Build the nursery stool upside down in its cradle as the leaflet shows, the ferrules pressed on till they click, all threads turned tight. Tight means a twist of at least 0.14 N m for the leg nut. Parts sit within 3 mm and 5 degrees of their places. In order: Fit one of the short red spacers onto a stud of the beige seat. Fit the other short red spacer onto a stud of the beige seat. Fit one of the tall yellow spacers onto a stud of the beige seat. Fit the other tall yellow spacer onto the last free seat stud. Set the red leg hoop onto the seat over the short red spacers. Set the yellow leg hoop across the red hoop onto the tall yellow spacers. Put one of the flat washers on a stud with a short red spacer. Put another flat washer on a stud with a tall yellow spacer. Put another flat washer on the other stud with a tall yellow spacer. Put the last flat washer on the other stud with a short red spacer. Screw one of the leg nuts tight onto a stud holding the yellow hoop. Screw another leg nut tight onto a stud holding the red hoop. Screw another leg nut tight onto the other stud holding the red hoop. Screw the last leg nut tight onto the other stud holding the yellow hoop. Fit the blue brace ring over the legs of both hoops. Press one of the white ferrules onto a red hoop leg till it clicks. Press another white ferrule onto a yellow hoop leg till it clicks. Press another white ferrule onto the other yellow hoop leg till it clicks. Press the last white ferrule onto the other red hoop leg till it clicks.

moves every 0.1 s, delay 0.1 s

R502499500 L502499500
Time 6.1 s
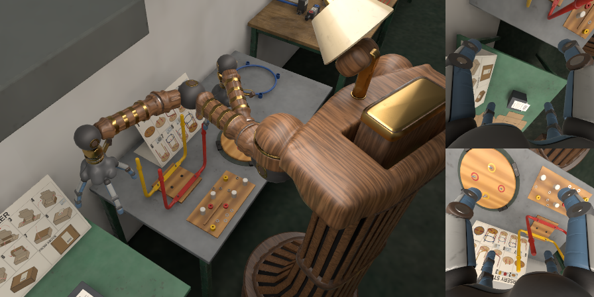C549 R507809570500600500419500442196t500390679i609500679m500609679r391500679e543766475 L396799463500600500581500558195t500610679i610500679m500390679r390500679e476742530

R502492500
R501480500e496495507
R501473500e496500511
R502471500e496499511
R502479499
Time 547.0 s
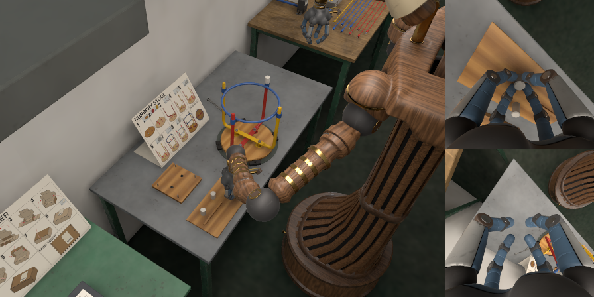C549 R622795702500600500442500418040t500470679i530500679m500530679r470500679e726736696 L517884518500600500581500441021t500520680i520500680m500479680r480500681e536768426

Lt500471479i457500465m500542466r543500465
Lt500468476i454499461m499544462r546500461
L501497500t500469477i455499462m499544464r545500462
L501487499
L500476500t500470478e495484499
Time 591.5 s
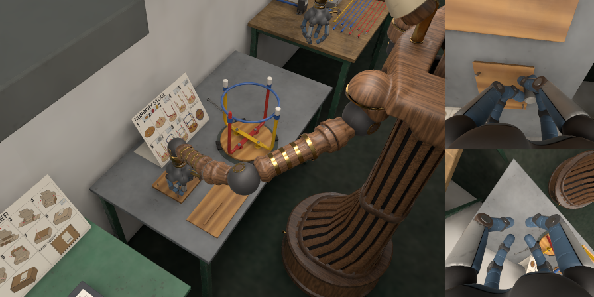C549 R622795702500600500442500418040t500470679i530500679m500530679r470500679e726736696 L457875519500600500531500405032t500506679i484488654m500455679r491527673e521763448

L508500515500490500500
L508500516500490500500
L509500517500490500500
L509500517500490500500e497502511
L508500516500490500500e497501511
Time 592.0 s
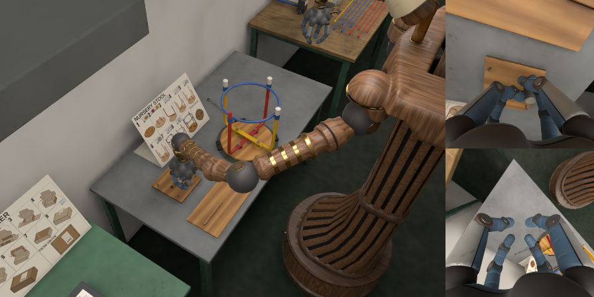C549 R622796702500600500442500418040t500470679i530500679m500530679r470500679e726736696 L461875528501600500547499412032t500506679i484488654m500455679r491527673e520764452

L508499516500489500500e497503511
L509500516501489500500e497504511
L509500516501490500500
L508500516500490500500
L508500516500490500500
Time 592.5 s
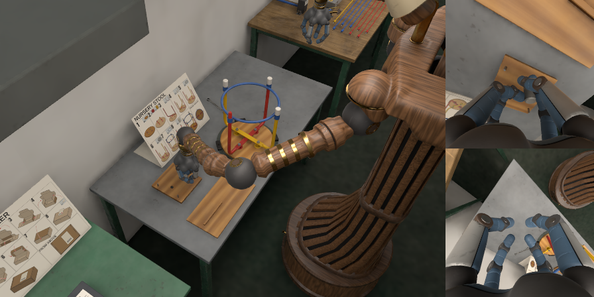C549 R622795702500600500442500418040t500470679i530500679m500530679r470500679e726736696 L465876537501600500564500423032t500506679i484488654m500455679r491527673e519765456

L508499516500490500500
L509500516500490500500
L509500516500490500500
L508501516500490500500
L507506513500491501500e499505512
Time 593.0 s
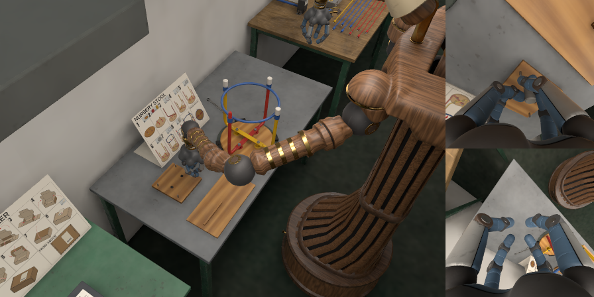C549 R622796702500600500442500418040t500470679i530500679m500530679r470500679e726736696 L470876546501600500578499438032t500506679i484488654m500455679r491527673e518768462

L505512509501494501500e499507512
L503509504501497500500e500506508
Le500504505
hold
L501499499
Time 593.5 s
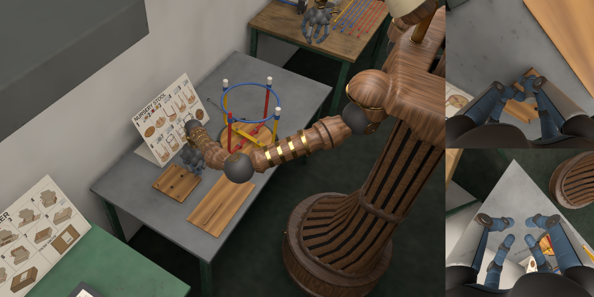C549 R622796703500600500442500418040t500470679i530500679m500530679r470500679e726736696 L472880551500600500584500446032t500506679i484488654m500455679r491527673e518770465

L501500500
L500503499
L500507499
L500509499
L500509499
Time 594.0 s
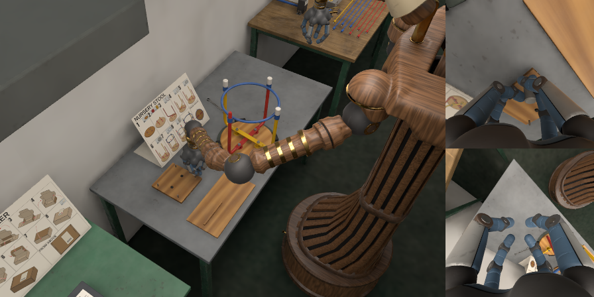C549 R622796703500600500442500418040t500470679i530500679m500530679r470500679e726736696 L472881551500600500584500446032t500506679i484488654m500455679r491527673e518772466

L501509499
L501508499
L500505499
hold
hold
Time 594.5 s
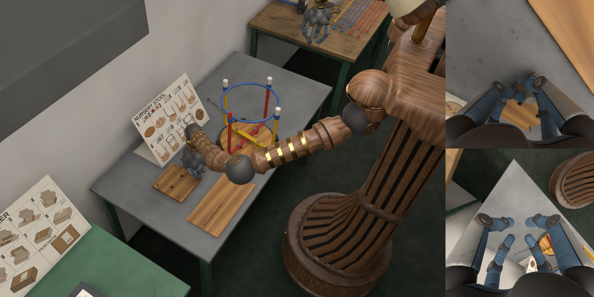C549 R622796702500600500442500418040t500470679i530500679m500530679r470500679e726736696 L472886551500600500584500446032t500506679i484488654m500455679r491527673e519774467

hold
Li511499511r501500500
Li512499509
Li511499507
Li510500504r500500499
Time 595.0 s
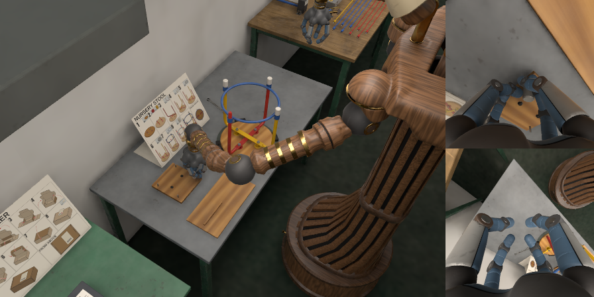C549 R622796702500600500442500418040t500470679i530500679m500530679r470500679e726736696 L472886551500600500584500446032t500506679i493487661m500455679r490527673e519774467

Lt500497497i511506506
Lt500495495i512509507r501500500
Lt500495495i513509507r501500500
Lt500495496i513507506
Lt500494496i514507507
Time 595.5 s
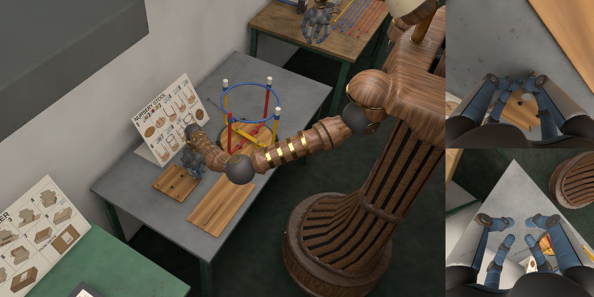C549 R622796702500600500442500418040t500470679i530500679m500530679r470500679e726736696 L472886551500600500584500446031t500505676i508493668m500455679r490527673e519774467

Lt500494496i514507507
Li514505506
Li514502504
L501499500i513500503
L504496500i513500503
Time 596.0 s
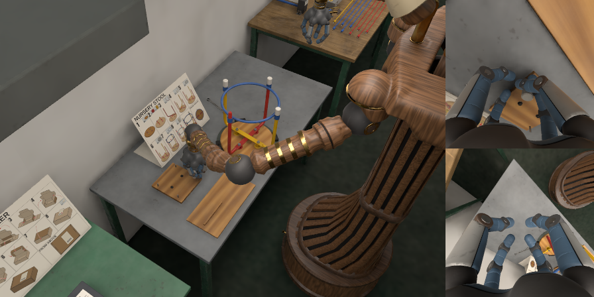C549 R622796702500600500442500418040t500470679i530500679m500530679r470500679e726736696 L472886551500600500584500446025t500499672i528500676m500455679r491527673e519774467

L506493500i512500502
L504490499
L501487499t500499499
L500481499e495489500
L501476499t500499498e495486498
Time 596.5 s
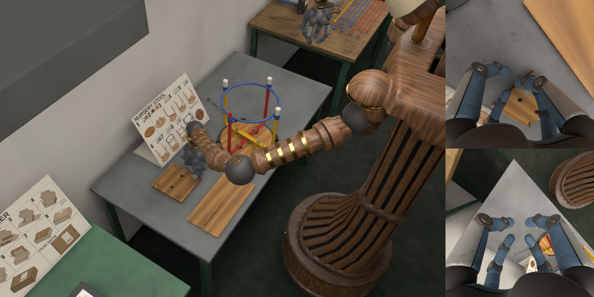C549 R622796702500600500442500418040t500470679i530500679m500530679r470500679e726736696 L473881551500600501584500446024t500499672i541499679m500455679r491527673e519773465

L501476500t500499499e496487499
L501481500t500499499
L500489499
hold
hold
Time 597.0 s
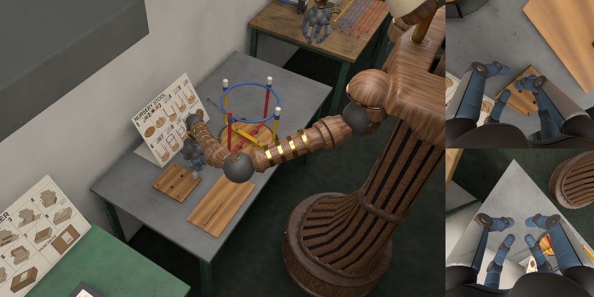C549 R622796702500600500442500418040t500470679i530500679m500530679r470500679e726736696 L473872551500600500584500446023t500497670i542499679m500455679r491527673e517766463

Lt500517506i483501500m500518500r492485504
Lt500530509i488501500m500516500r481478506
Lt500527507m500512499r481482505
Lt500518504r488489502
Lt500506501r495492501
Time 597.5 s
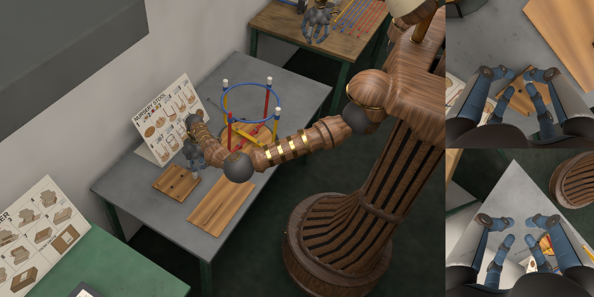C549 R622796702500600500442500418040t500470679i530500679m500530679r470500679e726736696 L473872551500600500584500446037t500526678i530500679m500470679r473506678e517766463

Lt500502500
hold
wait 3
L500499498
L498499493
L495499487
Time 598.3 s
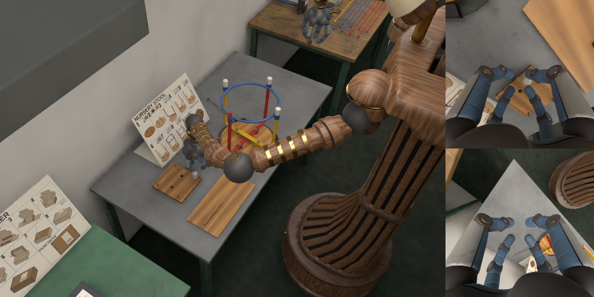C549 R622796702500600500442500418040t500470679i530500679m500530679r470500679e726736696 L473872551500600500584500446040t500529679i530500679m500470679r471500679e517766463

L494499484
L495499485
L497499491
hold
hold
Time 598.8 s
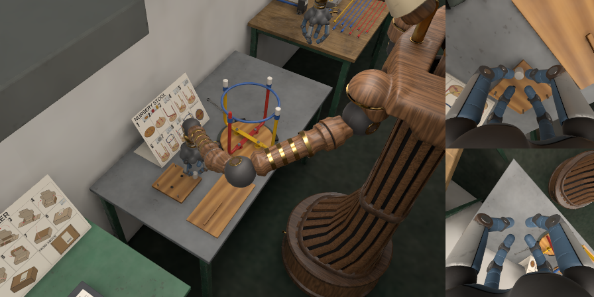C549 R622795702500600500442500418040t500470679i530500679m500530679r470500679e726736696 L470871545500600501584500446040t500529679i530500679m500470679r471500679e519766458

hold
L500508500
L500517500
L500520500e500510511
L500519500e500508510
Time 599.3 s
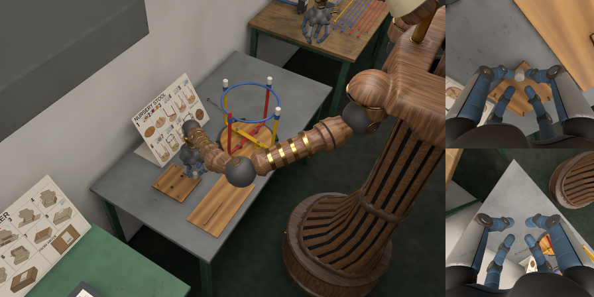C549 R622796702500600500442500418040t500470679i530500679m500530679r470500679e726736696 L470875545501600500584500446040t500529679i530500679m500470679r471500679e519769460

L501515500
L502510499
L500504499
hold
hold
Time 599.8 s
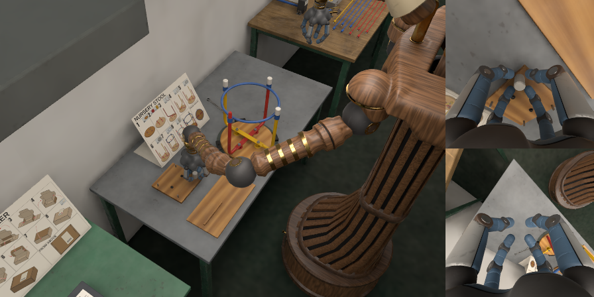C549 R622796702500600500442500418040t500470679i530500679m500530679r470500679e726736696 L470883545500600500584500446040t500529679i530500679m500470679r471500679e520772462

L501499499
Lt500498500i497500500m500502500r503500500
Lt500495500i495500500m500505500r505500500
Lr506500500
Lt500495500i495500500m500505500r506500500
Lt500495500i495500500m500505500r506500500
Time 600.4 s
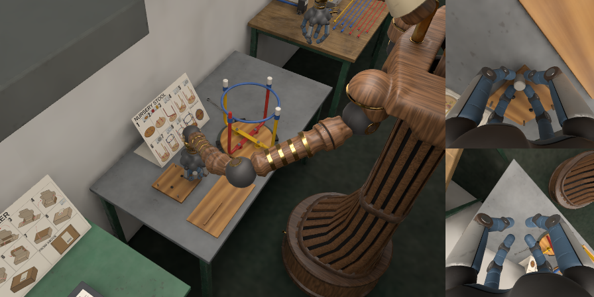C549 R622796702500600500442500418040t500470679i530500679m500530679r470500679e726736696 L470883545500600500584500446030t500524679i525500679m500475679r476500679e520772462

Lt500495500i495500500m500505500r506500500
Lt500495500i495500500m500505500r506500499
Lt500501500i499500500m500505500r501500499
Lt500494496i489500494m500510494r512500493
Lt500480488i471500481m500528481r530500481
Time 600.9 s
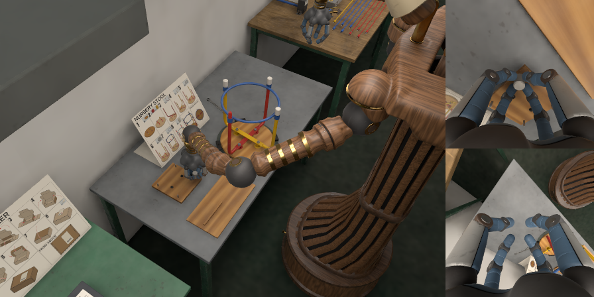C549 R622796702500600500442500418040t500470679i530500679m500530679r470500679e726736696 L470883545500600500584500446022t500521679i522501680m500479680r480500680e520772462

Lt500469479i457499466m500541467r544500466
Lt500467476i454499462m500543464r546500462
L501497499t500468477m498543465r544502463
L501486499t500471479i456497466m496541468r541503467
L501474500t500476484i462496473m495534475r534504475
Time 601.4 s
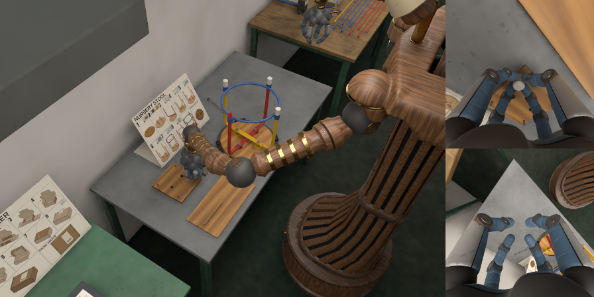C549 R622796702500600500442500418040t500470679i530500679m500530679r470500679e726736696 L470882545500600500584500446017t500518677i520503678m503481677r484497677e520772462

L504461502t500478486i465496476m495532478r531505478e494479495
L509453505t500477485i463496474m495534476r534505476e493474494
L513448507e493474496
L516448509t500473482i459496469m495538472r538505471e494475498
L517449511t500470479i456496464m495541467r542505466e494474500
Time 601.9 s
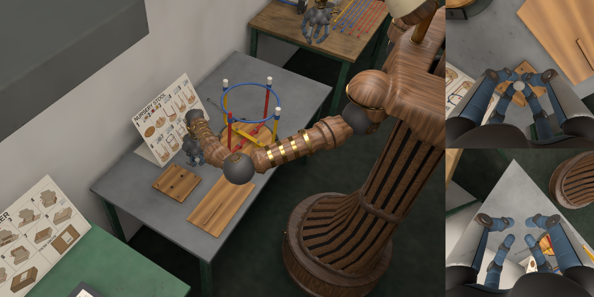C549 R622795702500600500442500418040t500470679i530500679m500530679r470500679e726736696 L474858548500600501584501446017t500518677i520502678m502481677r483498678e517760457

L519450512t501469478i454496462m496543465r543505464
L520451512
L520451512t501469478m495543465e495477505
L519450512e494472508
L520450513
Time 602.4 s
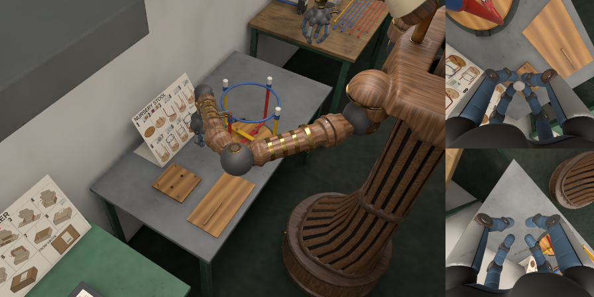C549 R622795702500600500442500418040t500470679i530500679m500530679r470500679e726736696 L484830555499600501584501446017t500518677i520502678m502481677r484498678e515746455

L521451514
L521452515e495476513
L522454518e494476518
L524457521e495478522
L528467526t501469478i454495462m494543465r543506464e494481526
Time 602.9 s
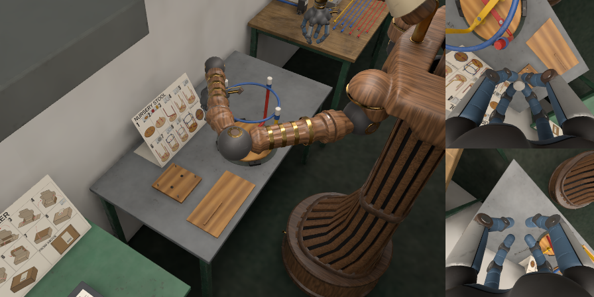C549 R622795703500600500442500418040t500470679i530500679m500530679r470500679e726736696 L496804564500600501584501446017t500518677i520502678m502481677r483498678e513732459

L533478530
L530487526
L523496517
L513498507
hold
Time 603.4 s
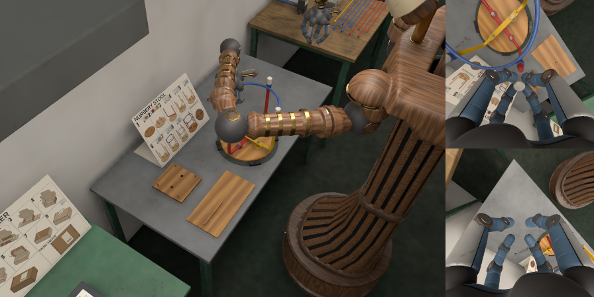C549 R622796703500600500442500418040t500470679i530500679m500530679r470500679e726736696 L511796578500600500584500446017t500518677i519500678m500481677r483500678e510726472

L500500498
hold
L501501499t501469477i456498463m499543465r545504463
L502508498
L502515497t501473480i458511465m517541467r535487472
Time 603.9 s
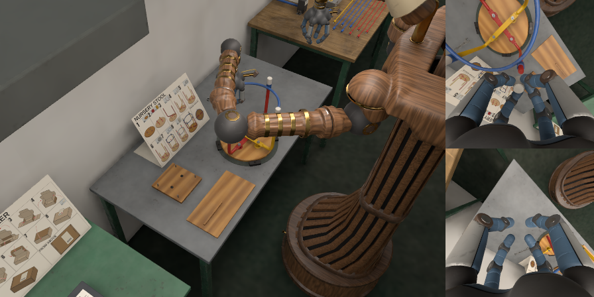C549 R622796703500600500442500418040t500470679i530500679m500530679r470500679e726736696 L511796577500600501584500446004t500513675i511486673m479489671r490513673e510726472

L502515496i471522476m531521486r534486471e500506500
L501513497i470523474m532518488r535485470
L501510498t499474480i472526476m536519487r535484470
L501507498t499474480i471528475m539519487r535483470
L501505498t498474479i473530476m542518486r535482469
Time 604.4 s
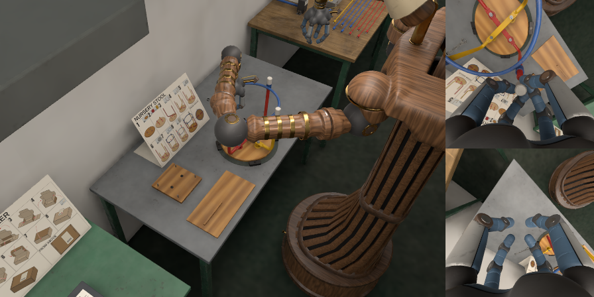C549 R622795703500600500442500418040t500470679i530500679m500530679r470500679e726736696 L512804577500600500584500446000t500512674i504481668m475499665r491515673e510730472

Lt498473479i473531477m544517487
Lt497473479i474533478m546517487r535481469
Lt497473478i474535478r535480469
L500500499t496474479i478538481m546515489r534479470
L500496499t496479484i484536488m543509495r529478476
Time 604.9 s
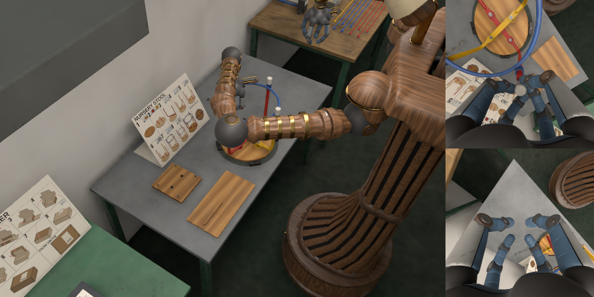C549 R622796703500600500442500418040t500470679i530500679m500530679r470500679e726736696 L512804577500600500584500446000t500512674i504481668m475498666r491514673e510730472

L500493499500500499500t496482486i488534492m541506497r526478479
L501493499501500495500t496484488i490533494m539505498r524478481
L502496499502500492500t497486490i490531494m538503500r517487489
L501499499502500490500t497487491m535506498r514484491
L501499499502500489500t500492496i475518484m528503499r516491491
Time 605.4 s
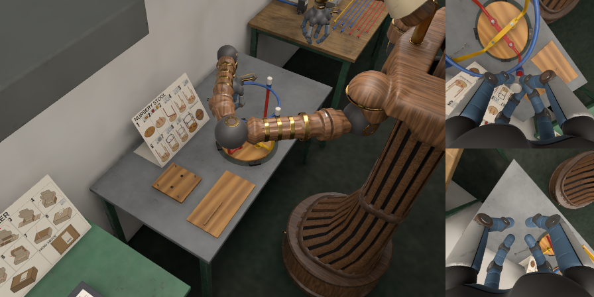C549 R622796703500600500442500418040t500470679i530500679m500530679r470500679e726736696 L512802577509600502584494446004t500511674i523499681m488488674r490508674e510732471

L501499499502500489500t500496498i470496481m517510494r515494491
L501499499502500489500t500502502i486486493m493509495r514499493
L501499500502500490500t500500501i484487491m490510495r516499491
L501499500502500491500t500509509i500488504m491493507r498500504
L501499499502500494500t500509508m493494506r499500503
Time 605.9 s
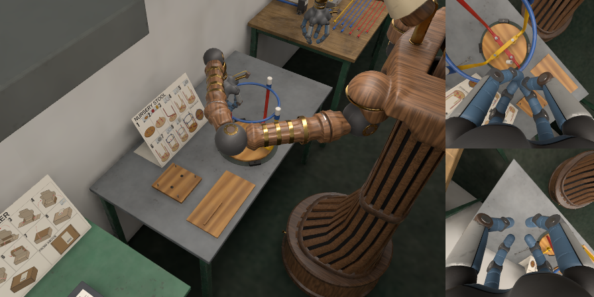C549 R622796703500600500442500418040t500470679i530500679m500530679r470500679e726736696 L513802578529596506581479445000t500504671i514511676m507492673r487500676e510739470

Lt500506507i497490502m493497505r501500502
Lt500499502i493496499m498502501r506499500
Lt500496500i493499499m499505500
Lt500495500i492500499m500506500r507500499
Lm500506499r508500498
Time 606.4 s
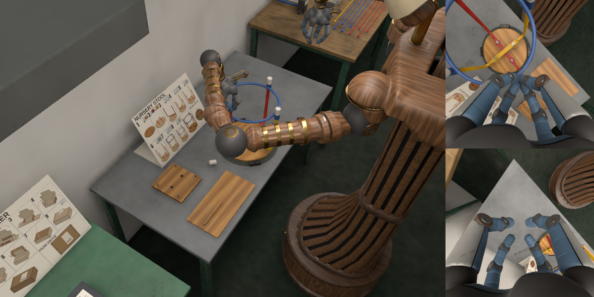C549 R622796703500600500442500418040t500470679i530500679m500530679r470500679e726736696 L514802578532594507580476445002t500510680i513500681m500488680r487500681e511741470

Lt500496498i491500496m500506497r508500496
Lt500494497i489500495m500508496r510500495
hold
Lt500493497i489500494m500508496r511500495
Lt500495497i490500495r510500496
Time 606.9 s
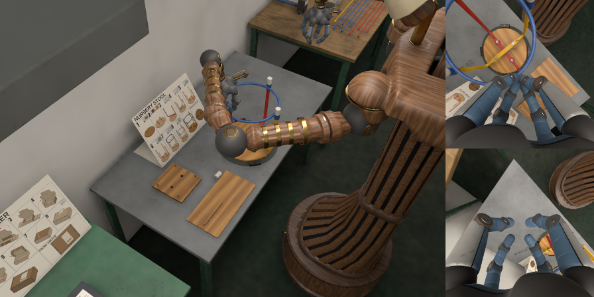C549 R622796703500600500442500418040t500470679i530500679m500530679r470500679e726736696 L514802578532594507580476445000t500509680i512500682m500489681r488499681e511741470

Li491500495m500507497r509500496
Lt500496497r508500495
Lt500495497m500507496
Li490499495m500508496r509500495
L501496498500500502500t500496497i491499495m500507496r508499496
L501485498499500507500t500504499i500499497m500499498r500499498
L502480493498500512500t500518501i512499498m500487498r488499498
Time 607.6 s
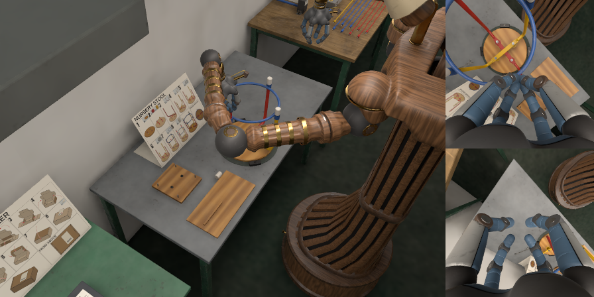C549 R622796703500600500442500418040t500470679i530500679m500530679r470500679e726736696 L514801578531595507580477445000t500509680i512500682m500489681r488500681e511741470

L505493477497501514500t500520501i519499498m500481499r482499498
L508509462497502514500t500516499m500483500e506489471
L509516455498502514500i510500500r490500500e510492464
L509519454498501512500t500502499e511495465
L506526457i501501500r499501500e511509465
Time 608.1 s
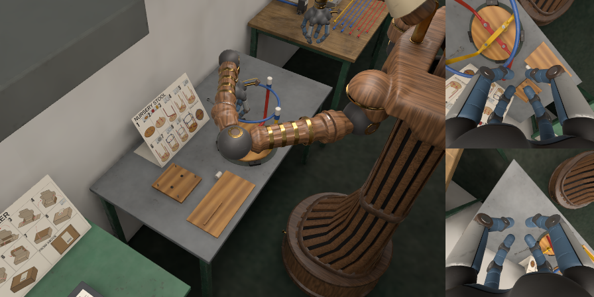C549 R622796703500600500442500418040t500470679i530500679m500530679r470500679e726736696 L515801564506600502583496444040t500530679i530499679m500471679r471499679e513732458

Re497497501 L500533464i500501500e512517469
L494544473t500499500e510526477
L489547483i499501500e506525489
L486549492
L484549497i499500500
